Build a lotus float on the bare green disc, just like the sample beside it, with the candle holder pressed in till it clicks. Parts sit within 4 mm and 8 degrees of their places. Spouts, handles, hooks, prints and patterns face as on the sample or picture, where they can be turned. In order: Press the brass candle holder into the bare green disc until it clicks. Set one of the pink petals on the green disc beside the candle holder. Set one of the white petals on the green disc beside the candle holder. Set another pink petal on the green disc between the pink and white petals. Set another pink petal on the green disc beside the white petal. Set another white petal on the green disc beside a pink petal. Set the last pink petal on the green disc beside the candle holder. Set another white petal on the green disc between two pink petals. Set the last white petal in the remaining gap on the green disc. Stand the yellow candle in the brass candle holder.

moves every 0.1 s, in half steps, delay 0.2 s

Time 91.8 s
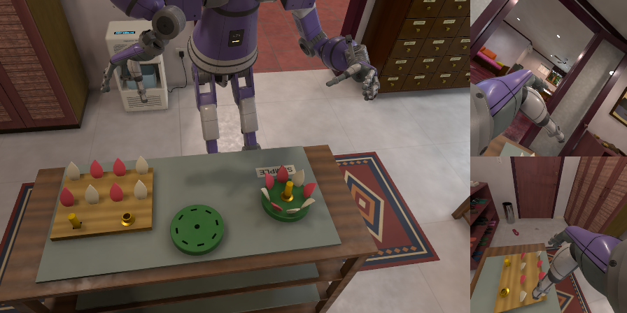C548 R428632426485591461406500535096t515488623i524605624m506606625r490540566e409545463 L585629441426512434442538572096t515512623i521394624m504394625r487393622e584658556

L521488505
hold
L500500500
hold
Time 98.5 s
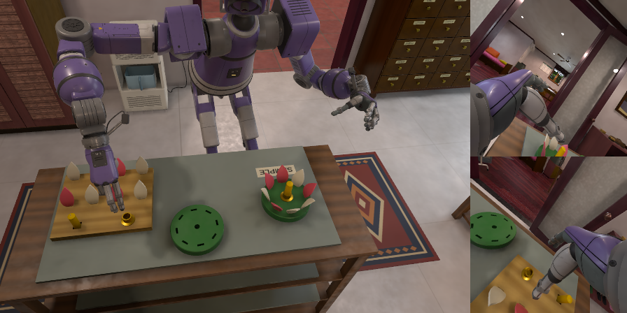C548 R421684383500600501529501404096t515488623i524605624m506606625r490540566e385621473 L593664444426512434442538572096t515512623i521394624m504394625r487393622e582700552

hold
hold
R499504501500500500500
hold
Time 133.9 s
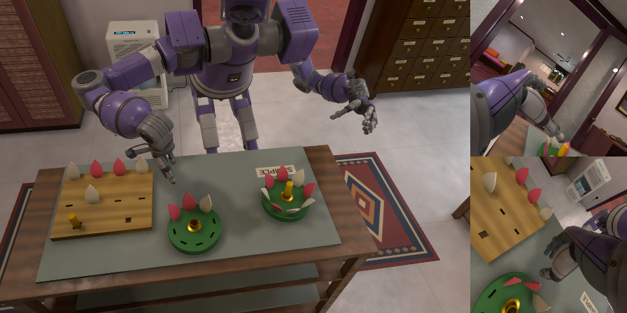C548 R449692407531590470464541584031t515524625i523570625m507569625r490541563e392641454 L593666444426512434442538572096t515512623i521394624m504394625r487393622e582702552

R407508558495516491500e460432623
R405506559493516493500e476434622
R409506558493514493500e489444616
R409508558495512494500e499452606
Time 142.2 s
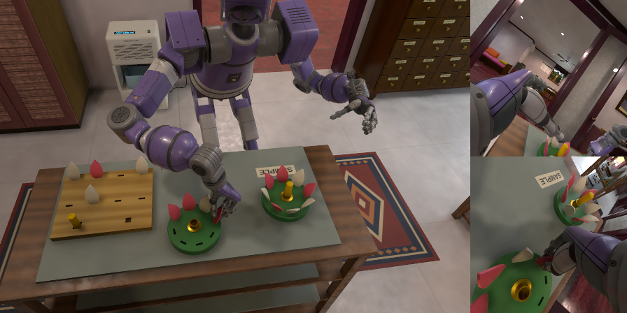C548 R491707383471590467586540532003t514537624i524555625m504555625r490543556e424659427 L593666444426512434442538572096t515512623i521394624m504394625r487393622e582702552

R503434519500494500500t500492500i500509500m500509500r500498504
R488446519500488500500t501488501i500514501m501513501r500499505
R458470519499482501500i500512501m502511501r500499505
R427490521497476503500r500499505
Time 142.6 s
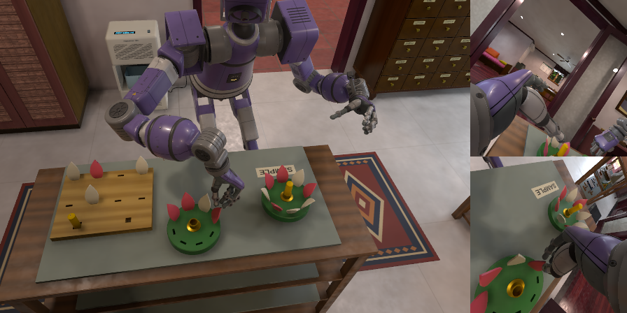C548 R492694386472590465585540535014t514532624i524561625m504561624r490542558e423654426 L593666444426512434442538572096t515512623i521394624m504394625r487393622e582702552

R406502521498468504500m502502500r500499504
R398504522498464504500t500499500m501501500r500499504
R393506525497462503500
R390506524497460503500
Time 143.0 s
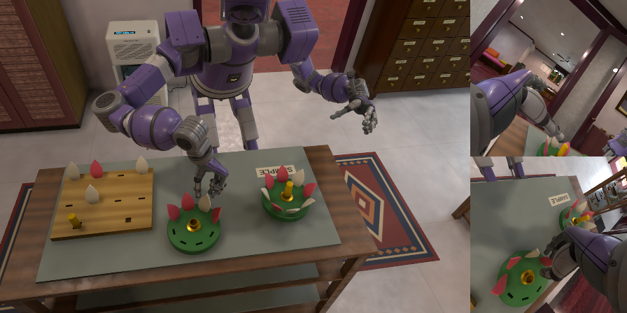C548 R476692390478588459575542550030t515524625i524570625m506569625r490541564e409651435 L593666444426512434442538572096t515512623i521394624m504394625r487393622e582702552

R390504522497460503500
R394506520496460504500
R396506522494460503500
R393506522496460501500
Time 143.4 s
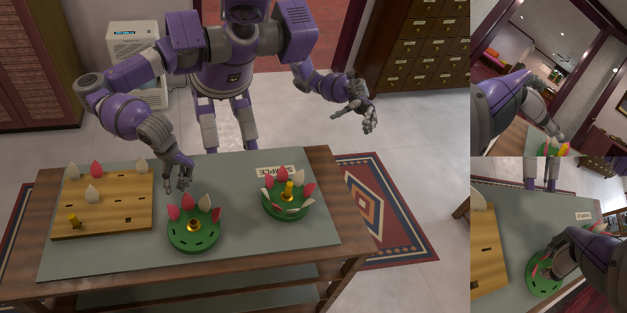C548 R453693395490587452557545569031t515524625i524570625m506570625r490541566e394644451 L593666444426512434442538572096t515512623i521394624m504394625r487393622e582702552

R393504522496462501500
R390506522496460501500
R394506520496460501500
R393506522494460503500e486466553
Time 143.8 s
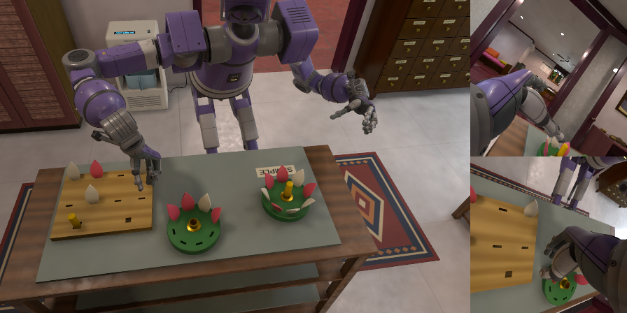C548 R431694399504585448535548581031t515524625i524570625m506570625r490541566e386634467 L593666444426512434442538572096t515512623i521394624m504394625r487393622e582702552

R391504520494460503500
R391504520496460501500
R393506522497462500500
R399508519496468498500
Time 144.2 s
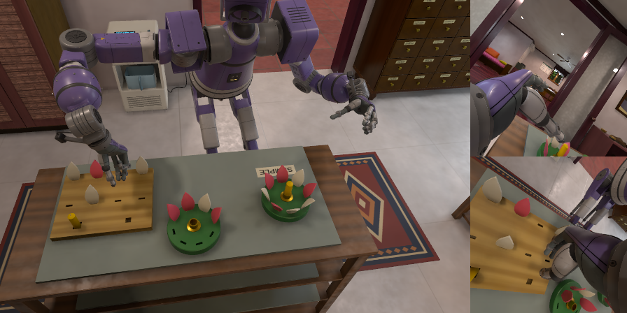C548 R408695404519583448510551585031t515524625i524570625m506570625r490541566e384627477 L593666444426512434442538572096t515512623i521394624m504394625r487393622e582702552

R417514513496474501500
R445522504497480503500
R470524497499486501500
R490522495
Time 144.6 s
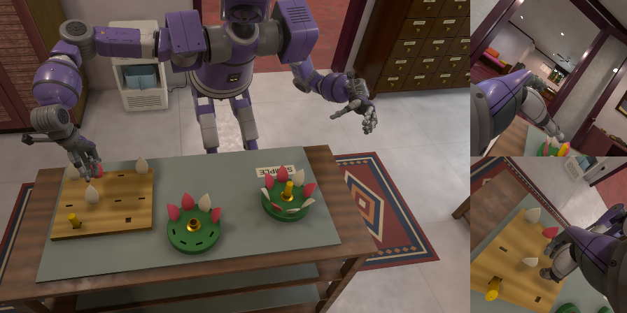C548 R389697407531582451492553584031t515524625i524570625m506570625r490541566e383625479 L593666444426512434442538572096t515512623i521394624m504394625r487393622e582702552

R499512496500498500500
hold
hold
hold
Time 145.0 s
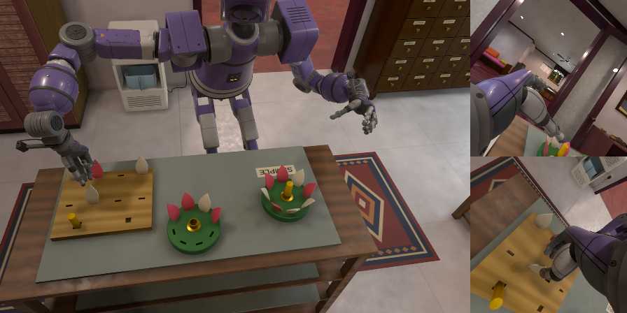C548 R387701406534581453488554584031t515524625i524570625m506570625r490541566e383626478 L593666444426512434442538572096t515512623i521394624m504394625r487393622e582702552

R508514490t500506500i500495500m500495500
R514530482
R515536478i500495500m500495500
R512534481t500505500i500495500m500495500
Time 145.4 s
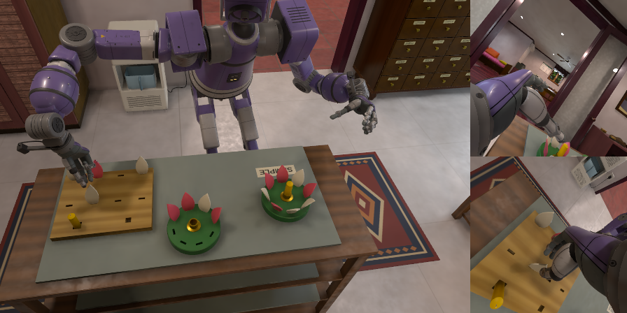C548 R388704405534581453488554584023t515528625i524567625m506566625r490541566e384628476 L593666444426512434442538572096t515512623i521394624m504394625r487393622e582702552

R511528485t500504500i500495500m500495500
R508520490t500505500i500495500m500495500
R504510496t500505500i500494500m500495500
Rt500505500i500494500m500495500
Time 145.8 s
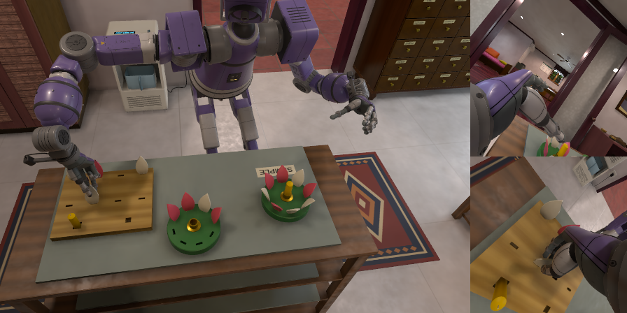C548 R390709401533582453488553584012t515533625i524561626m506560625r490541566e385631472 L593666444426512434442538572096t515512623i521394624m504394625r487393622e582702552

Rt500500499i500494500m500495500
Rt500499500i500494500m500495500
Ri500495500m500495500
R500498500t500509498i499496498m500498498
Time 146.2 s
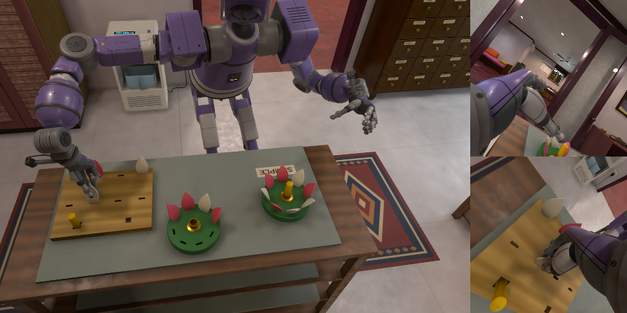C548 R391710401533582453488553584005t515535624i524554626m506554625r490541566e385631471 L593666444426512434442538572096t515512623i521394624m504394625r487393622e582702552

R500488500t502524491i497491495m499492495r500500498
R499474499t504536482i496486492m498487491r500500497
R500450500500506500500t505536481i496483491m498485490
R504430499500512500500t505534482i495482491m497484490r500500497e496490520
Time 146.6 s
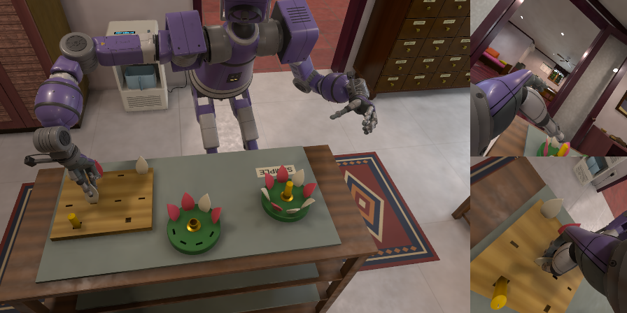C548 R390707401533582453488553584000t515538624i524553625m507553624r490541564e384631472 L593666444426512434442538572096t515512623i521394624m504394625r487393622e582702552

R508420500500522500500r500500497
R516420497503532500500m497484491
R524438494503536500500r500500497
R536460489501538499500
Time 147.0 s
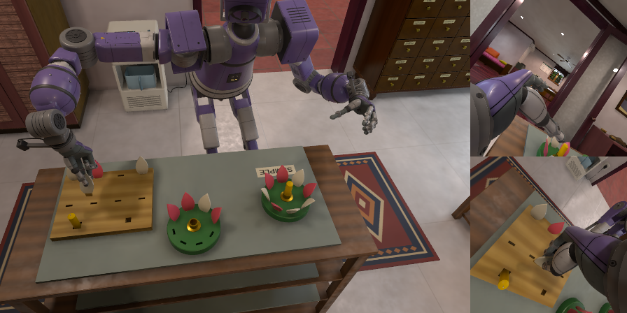C548 R392691401525582448501553585000t515539624i525552625m507553624r490541561e384628476 L593666444426512434442538572096t515512623i521394624m504394625r487393622e582702552

R545482487501540499500
R552494483503540497500i494483492r500501498
R560500480503540497500
R569500478501540499500
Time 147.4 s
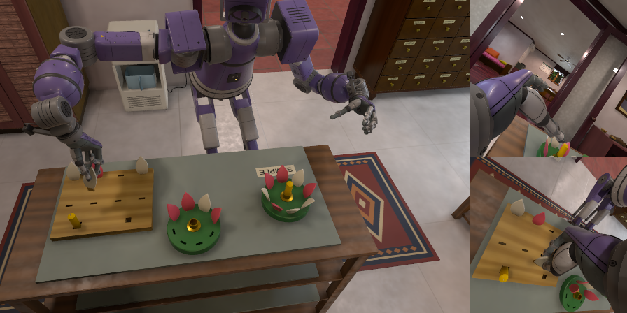C548 R400686398510583445525552582000t515539624i525552625m505553624r490541558e384628475 L593666444426512434442538572096t515512623i521394624m504394625r487393622e582702552

R580500476501540499500t506534482r500501499
R591500472503540497500
R598500468503540497500
R601500465501540499500
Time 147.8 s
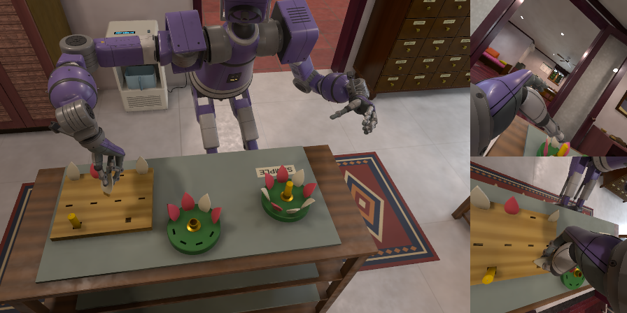C548 R417686393494583445549550571000t515538624i526551625m505553625r490542557e386633467 L593666444426512434442538572096t515512623i521394624m504394625r487393622e582702552

R605500464501540499500
R608500464503540497500e543538423
R605500464502540496500e549532426
R602498464500540497500
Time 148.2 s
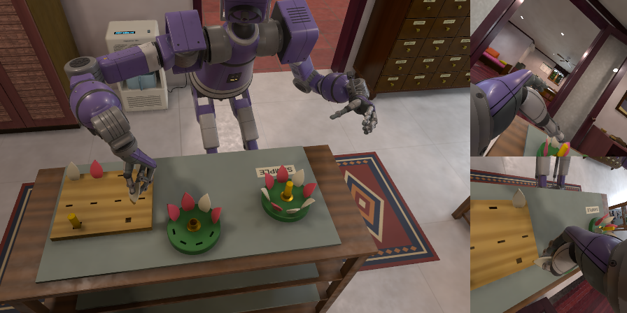C548 R438686386479585451568549555000t515538624i526551625m505553625r490542556e393642452 L593666444426512434442538572096t515512623i521394624m504394625r487393622e582702552

R604502465500540497500
R604500465500540497500i493483491r500501499
R601500465500540497500
R596498466500540497500
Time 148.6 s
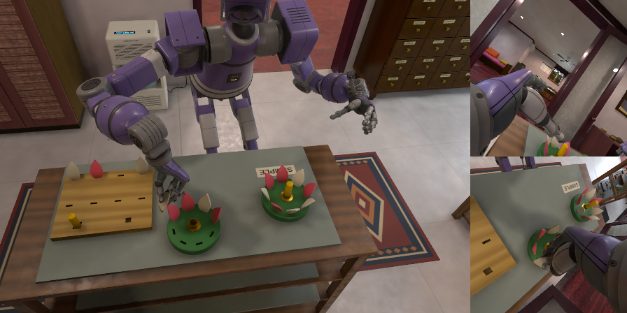C548 R460686378467585459582547533000t515538624i525551625m505553625r490543556e407649436 L593666444426512434442538572096t515512623i521394624m504394625r487393622e582702552

R586500470500540497500
R576500474500540497500
R565500476500540497500
R559500479500540497500
